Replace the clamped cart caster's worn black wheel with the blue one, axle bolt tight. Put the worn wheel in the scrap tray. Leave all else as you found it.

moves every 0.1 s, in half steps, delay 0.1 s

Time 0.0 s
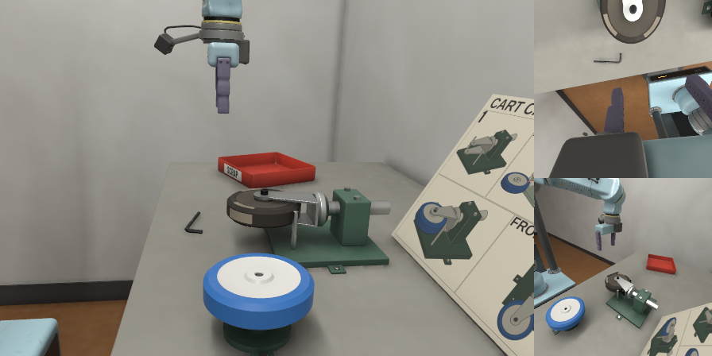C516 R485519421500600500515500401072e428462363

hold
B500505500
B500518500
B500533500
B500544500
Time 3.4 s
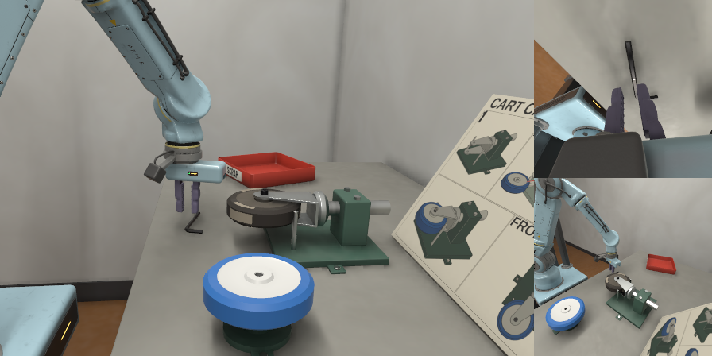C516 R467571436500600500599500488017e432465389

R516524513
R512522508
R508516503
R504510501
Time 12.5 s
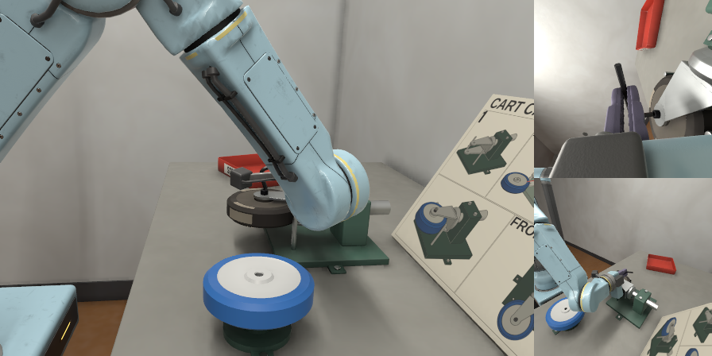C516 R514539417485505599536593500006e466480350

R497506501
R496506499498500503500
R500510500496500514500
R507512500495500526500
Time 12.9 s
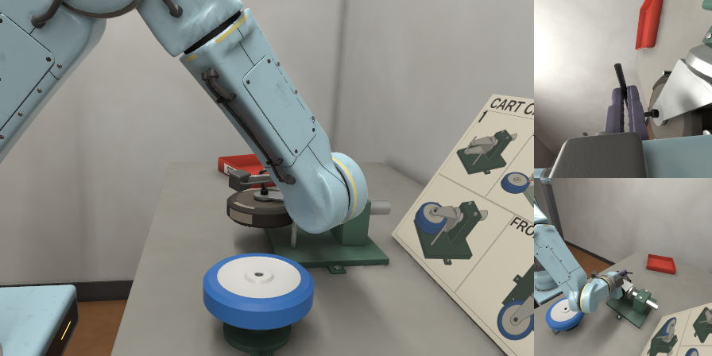C516 R513540417486505599534594500006e466480350

R511516502495498533500
R511518502495498533500
R509518501494500530500
R509516501496500528500
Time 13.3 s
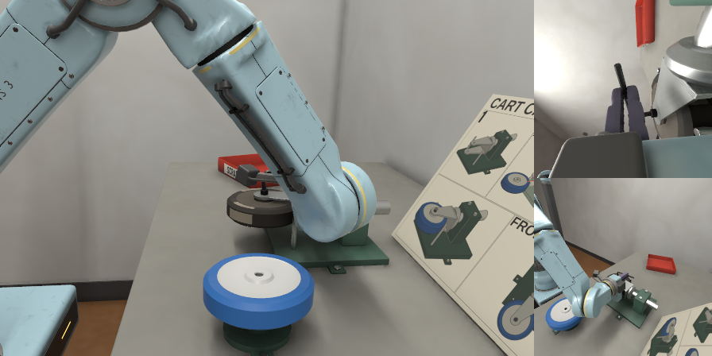C516 R516543417484505599512599497006e469482351

R506512502498498518500
hold
hold
R500500500500500500516
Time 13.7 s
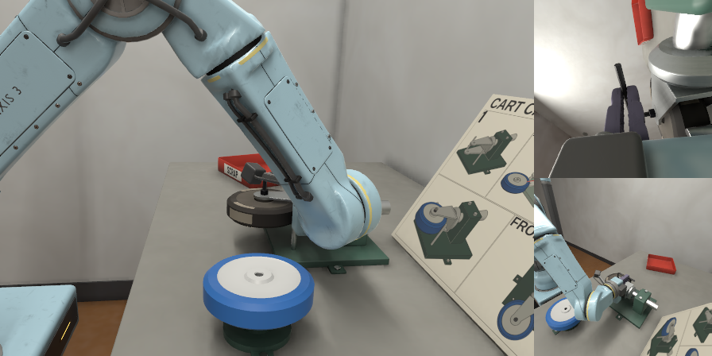C516 R517545417483505598502600495006e471484352

hold
hold
hold
R501500498
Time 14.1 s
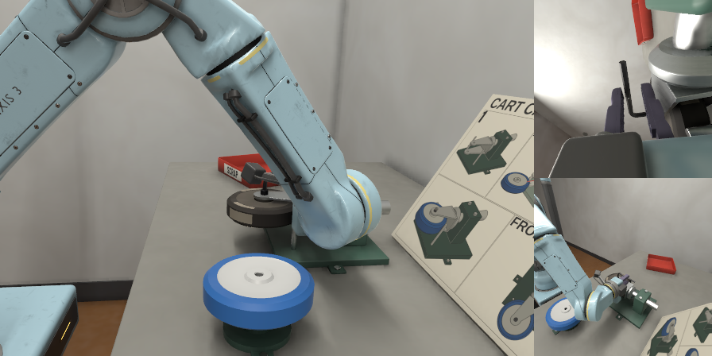C516 R517545417483505598501600495022e471484352

R503498485498500499500
R505496474496498495500
R506492473488492485500
R504490483479484474500
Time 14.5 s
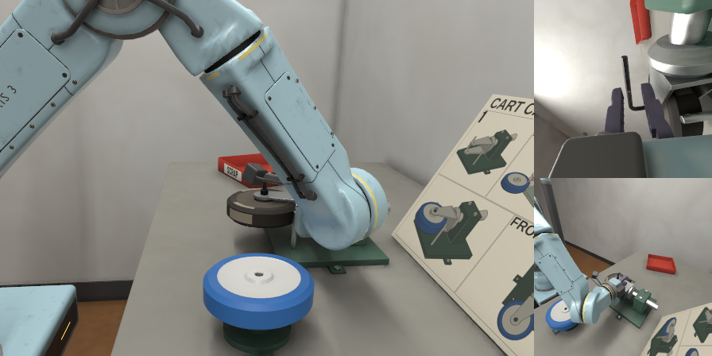C516 R518544414482508598504600493022e471484350

R502488494468476462500
R502490501458472451500
R502492504448468444500
R505494503441466444500
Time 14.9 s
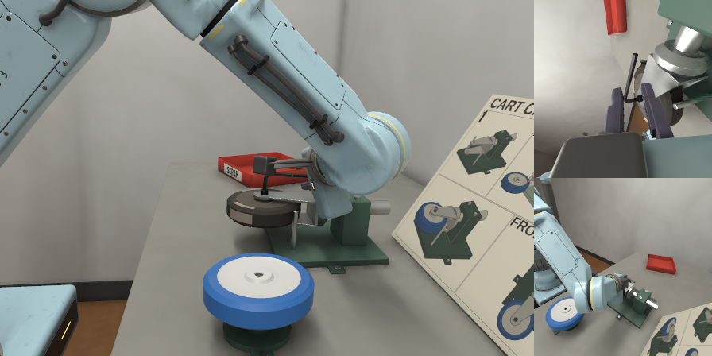C516 R518542412472540587538588472022e466479353

R507498504434466444500
R506500502432468447500
R506502502433468453500
R507504500432468457500
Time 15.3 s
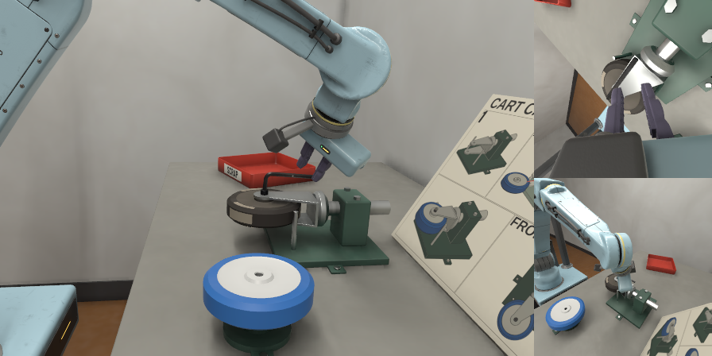C516 R520541413480584550575546452022e457473365

R506508499440468465500
R505508496447472472500
R505508496460480481500
R501504498476488489500
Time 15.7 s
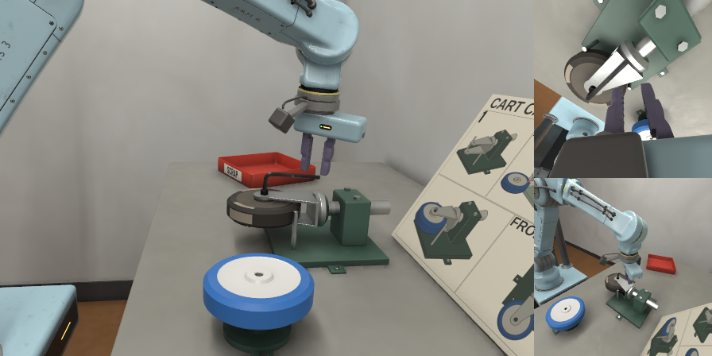C516 R521542412497600508592505460022e451470376

R499504497488494497500
hold
hold
hold
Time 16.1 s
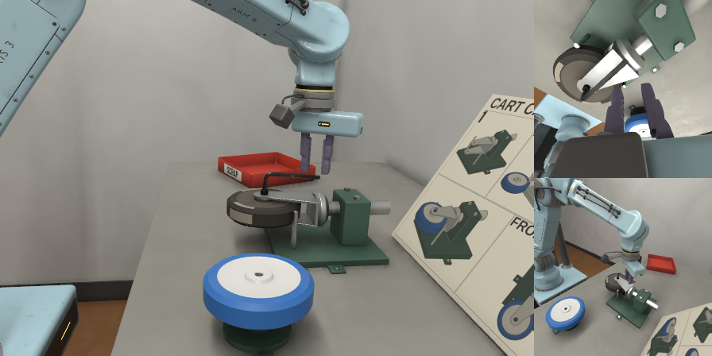C516 R521543412500600500593500463022e450470379

hold
R499504502500500500478
R499508502
R501518503
R502524501e503506509
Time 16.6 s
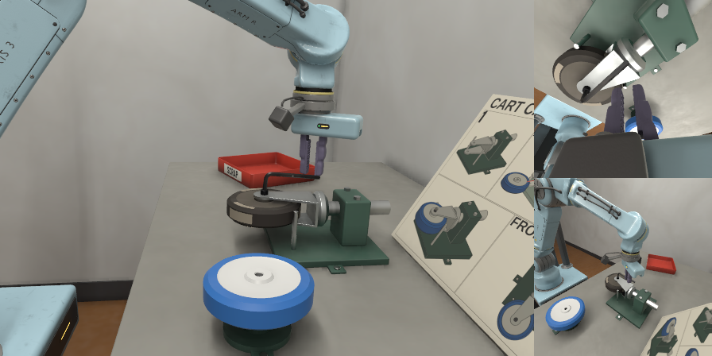C516 R521544412500600500593500463006e450471380

R500522500
R499516502
R502508508
R501504520
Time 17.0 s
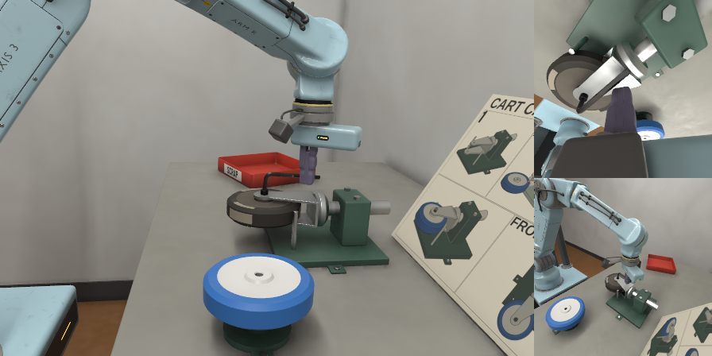C516 R521548412500600500593500463000e451472381

R500500529
R497500534
R494500544
R488502554
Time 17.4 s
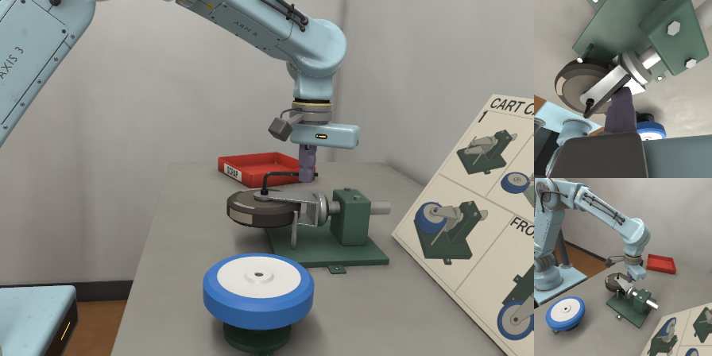C516 R521548417500600499593500463000e452473383

R476502558
R462502554
R447498537
R431498524
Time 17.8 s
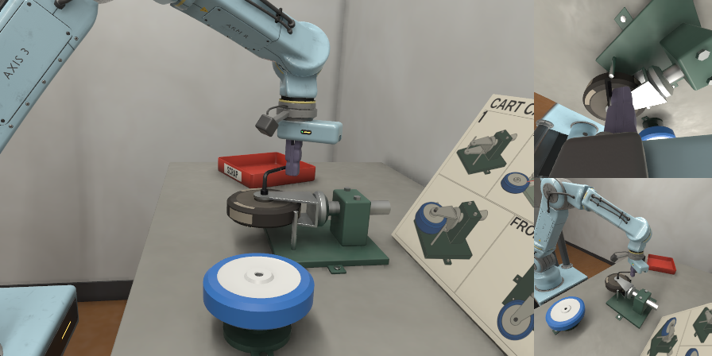C516 R513548428500600500593500464000e448472387

R416498499
R409498471
R419496441500504500500
R444498422500508500500
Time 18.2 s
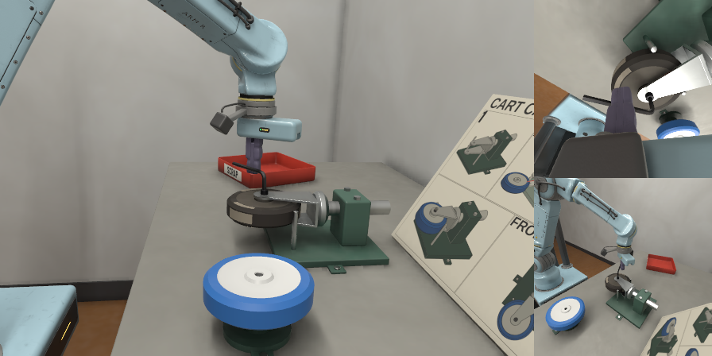C516 R497548425500600500593500463000e438466383

R483498407502510501500
R523498407502510501500
R563500427499510502500
R588500458499510502500
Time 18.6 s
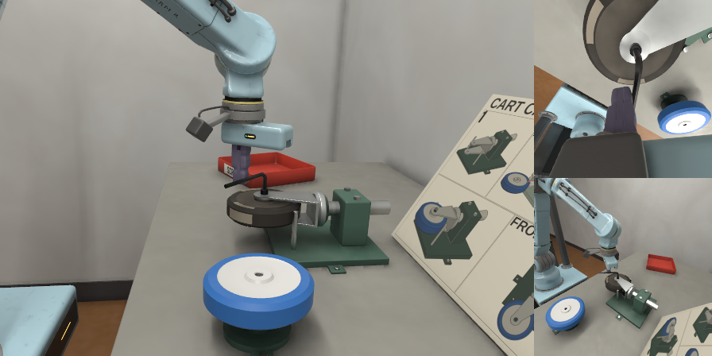C516 R496548406500600501590500456000e430461374

R598502505499510502500
R587502546498510499500
R555502580498510499500
R519500594500510500500
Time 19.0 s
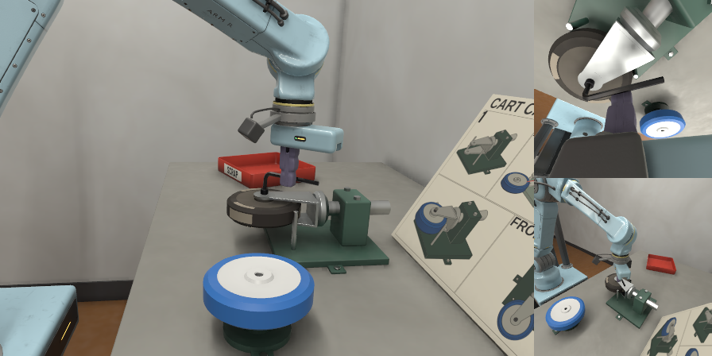C516 R515548409500600500586500450000e444467378

R473498590501510498500
R437498573501510498500
R405498531500510500500
R398500487500510500500
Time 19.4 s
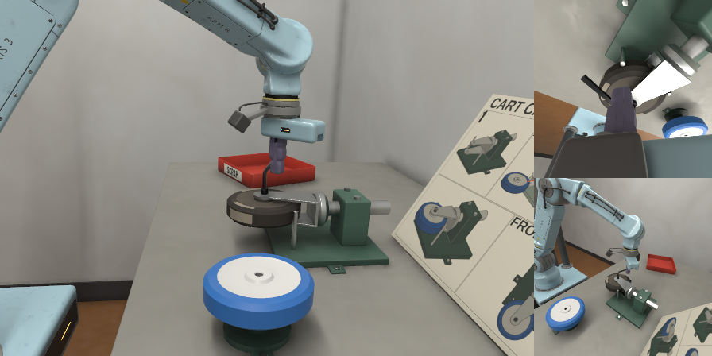C516 R507548427500600500582500443000e444469386

R415498448500512500500
R446498426500512500500
R493500409500510500500
R532500408500510500500
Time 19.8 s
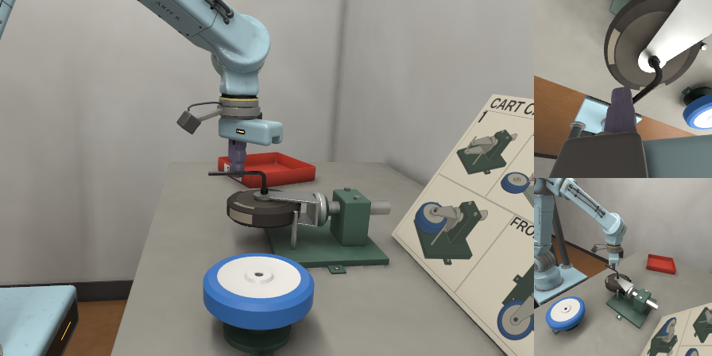C516 R492547412501600500577500436000e429461376

R573500431499510502500
R596500468499510502500e563526518
R599502513500510500500
R579502550500510500500
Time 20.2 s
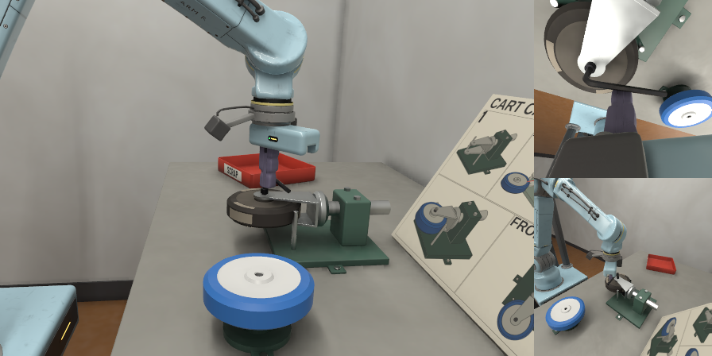C516 R510547405500600500572500430000e440465378

R543500584500510500500
R507500598500510500500
R462498593499510497500
R428500565499510497500
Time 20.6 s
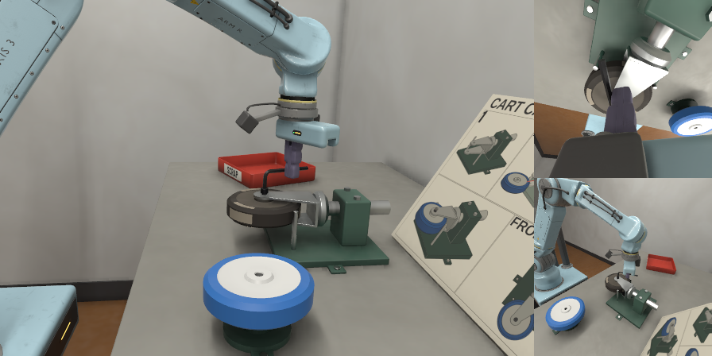C516 R515547421500600500567500426000e446470386

R406496522500510500500
R404498482500510500500
R423498442500510500500
R453498416500510500500
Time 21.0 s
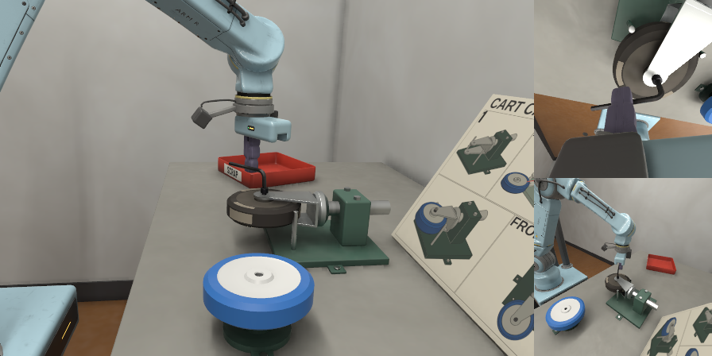C516 R495547423501600500561500421000e434465385

R499500403502510501500
R538500410501510503500
R578502444499510502500
R602500481498510499500
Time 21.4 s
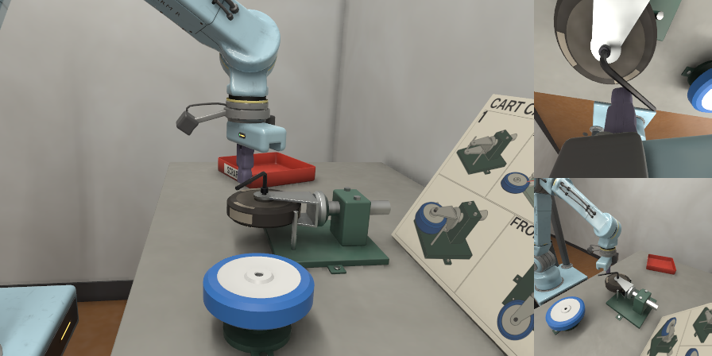C516 R498547405500600500555501416000e429461376

R597500524500510500500
R572502555500510500500
R533500584500510500500
R496500596500510500500
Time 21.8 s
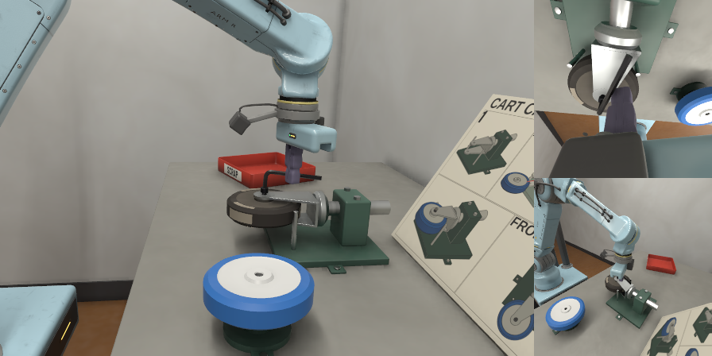C516 R516547414499600500547500412000e445470385

R451500585500510500500e472498539
R417500560498510499500
R403496515499510497500
R410498476500510500500
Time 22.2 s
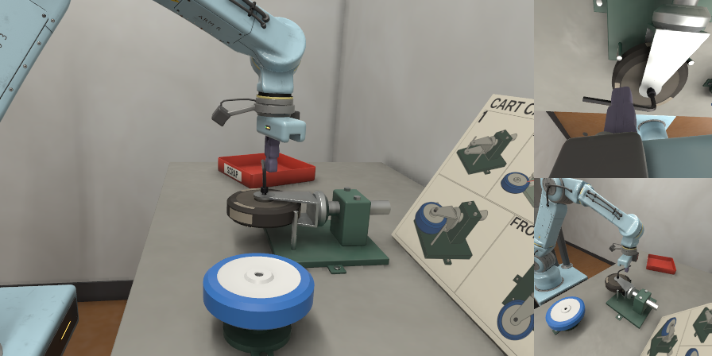C516 R504547427500600499542500409000e440468390

R435498435502510501500
R466500410500510500500
R511498404500510500500
R549500415499510502500
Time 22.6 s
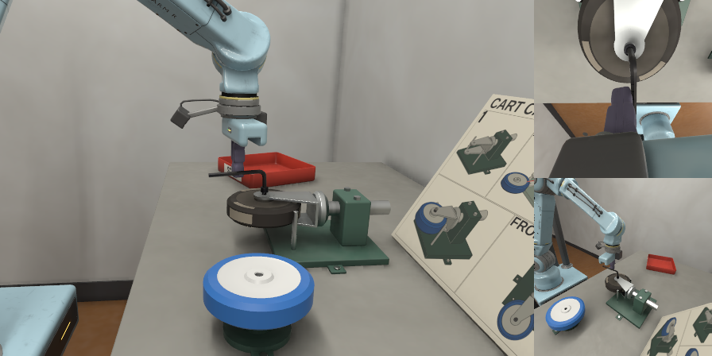C516 R492547412500600500534500406000e428461381

R582502449499510502500
R597500485500510500500
R587500524500510500500
R567500552500510500500
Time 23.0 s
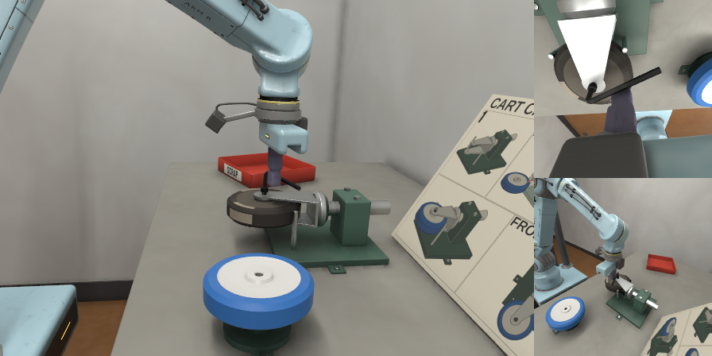C516 R510547404500600500527500404000e436464380

R538502569500508500500
R513502571500506500500
R490500565501506498500
R473498559501506498500
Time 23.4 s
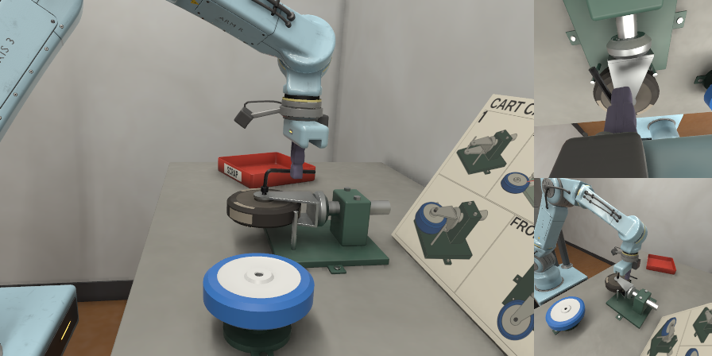C516 R517547418499600500522500402000e445471389

R456498548500506500500
R445500536500506500500
R440500518500506500500
R440500503500504500500
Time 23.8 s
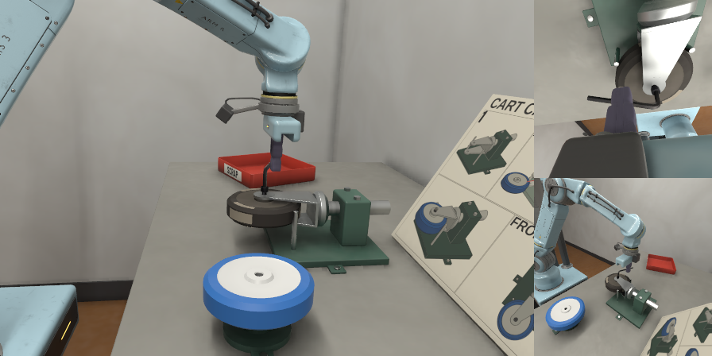C516 R507547427500600500517500401000e440469392

R445500489500504500500
R451498477
R457498467
R468500462
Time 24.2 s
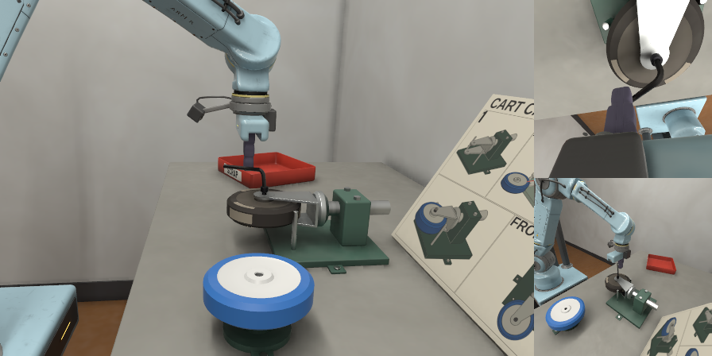C516 R494547423500600500515500401000e430463386

R483500474
hold
hold
hold
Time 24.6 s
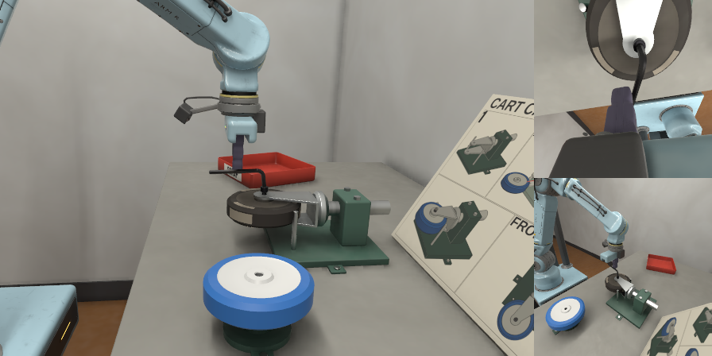C516 R492547420500600500515500401000e428462384

R497500486
R494500472
R494500472
R496500481
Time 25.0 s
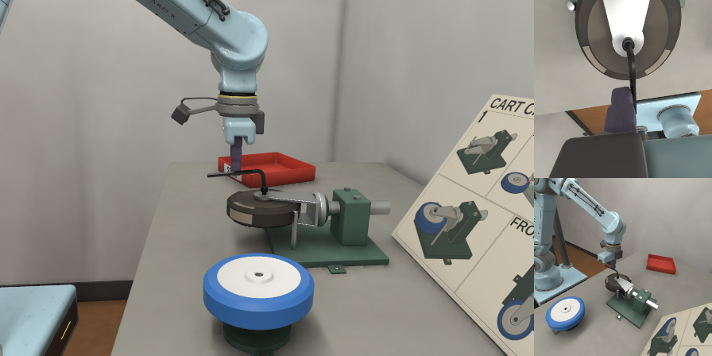C516 R491547416500600500515500401000e427461382

R499500487
R501500491
R502500494
hold
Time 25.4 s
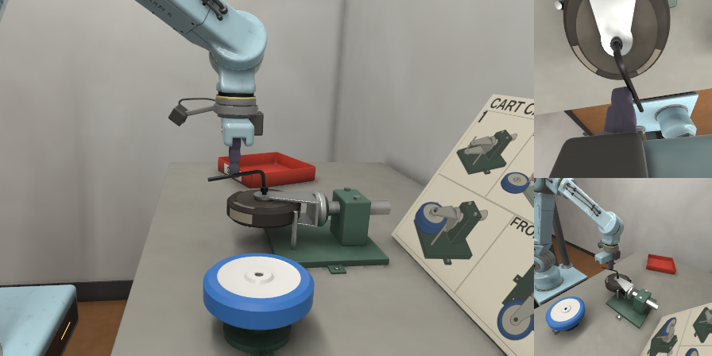C516 R491547414500600500515500401000e426460380

hold
hold
R499490502
R498480503498498499522
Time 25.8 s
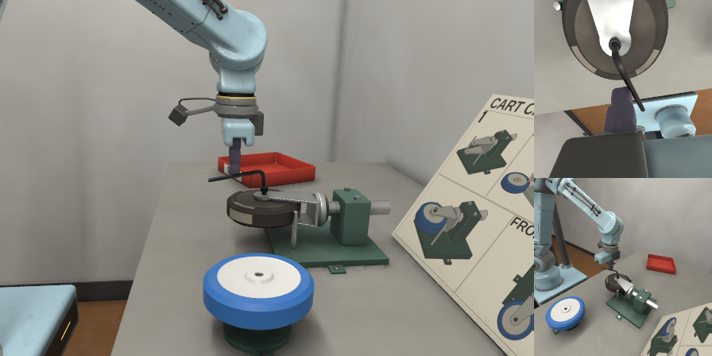C516 R491546414500600500515500401000e426460380

R498472503491496499500
R499474502484494499500
R496488499468490498500
R494500498450486496500
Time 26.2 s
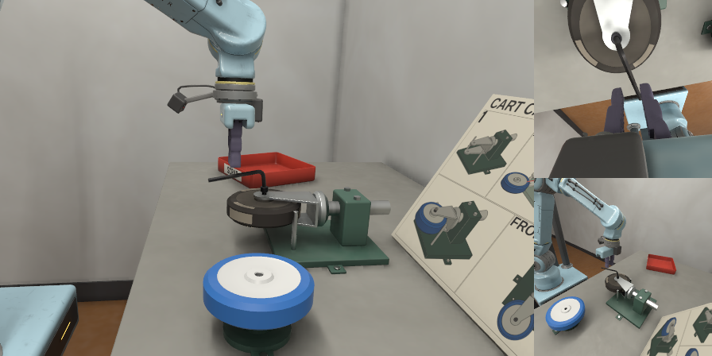C516 R491541414501600491518491402022e425460380

R492512502433486492500e505526575
R493516500424488488500
R491518503415490484500
R493518503411494479500
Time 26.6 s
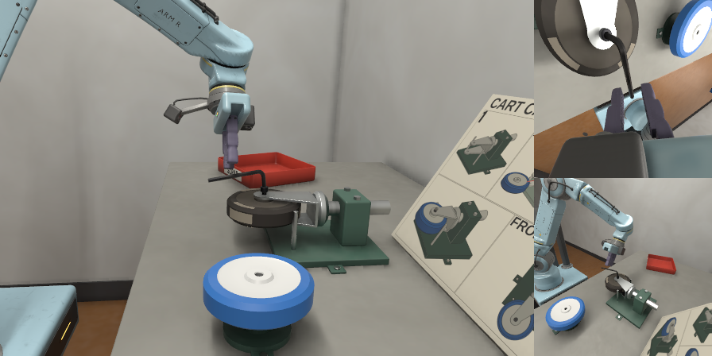C516 R489543414510583445524444420022e426465394

R494516506410494473500
R494512506413494471500
R496508502425492472500
R498506499438490473500
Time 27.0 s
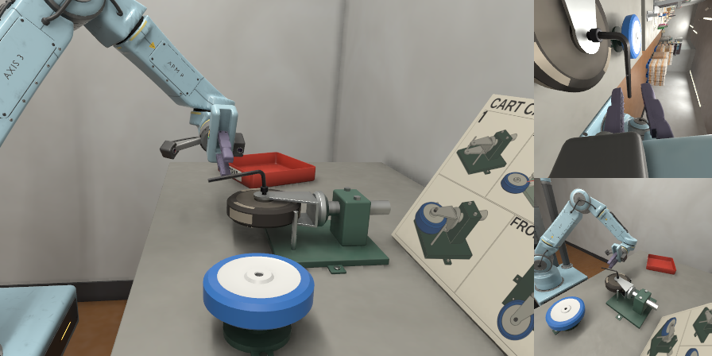C516 R488546415524531408511405471022e425479420

R501502496457490481500
R501500496473494489500
hold
R501500498496498499500
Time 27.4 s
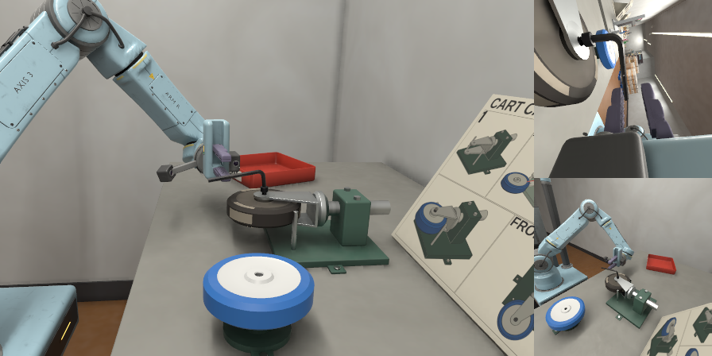C516 R488546414531501405500400499022e421490432

hold
R500500500500500500500
hold
R501502496502500497500
R501504491503500492500
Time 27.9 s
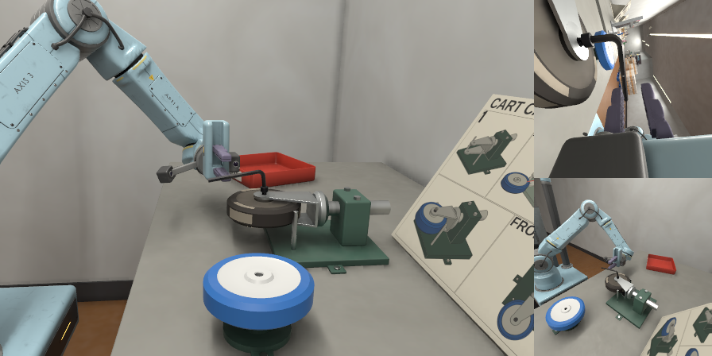C516 R488546414532500405500400500022e421491433

R501504484504500486500
R502504479507500483500
R504502476506500487500
R507500476
